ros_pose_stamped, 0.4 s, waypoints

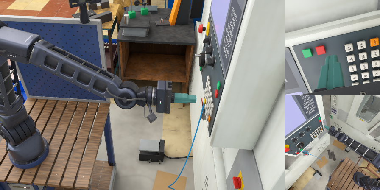R 269 716 1435, 0 100 0, 0 0 -100, 0. Camera 931 606 2042, -74 -7 -67, -9 100 0
pose: {position: {x: 0.2694, y: 0.7156, z: 1.4349}, orientation: {x: -0.707, y: 0.001, z: 0.002, w: 0.707}}
gripper: {position: 0.0000}

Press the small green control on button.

pose: {position: {x: 0.2702, y: 0.7187, z: 1.4587}, orientation: {x: -0.706, y: 0.003, z: 0.003, w: 0.708}}
gripper: {position: 0.0003}
